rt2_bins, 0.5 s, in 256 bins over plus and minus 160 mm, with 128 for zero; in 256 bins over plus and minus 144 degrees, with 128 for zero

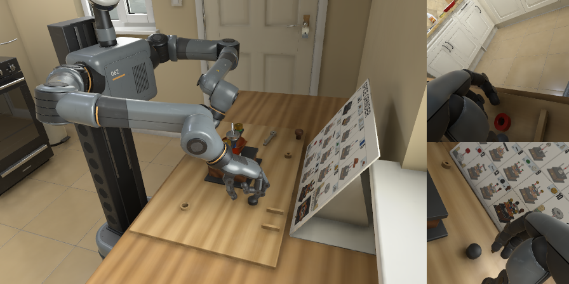R 716 -229 78, 0 0 -100, 76 64 0, 39, tips 17 19 123, 26 75 124, 6 74 124, -13 40 66. L 450 -47 21, 0 0 -100, 49 87 0, 26, tips 17 -17 108, 27 -76 109, 6 -44 75, -13 -40 66. Base. Camera 1003 -778 610, -48 71 -52, 85 53 -7

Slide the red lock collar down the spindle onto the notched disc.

0 128 128 128 128 128 128 152 128 128 128 128 128 128 128 128 128 128 128 128 128 128 120 128 128 128 235 129 119 125 127 137 124 128 128 126 128 129 126 128 128 128
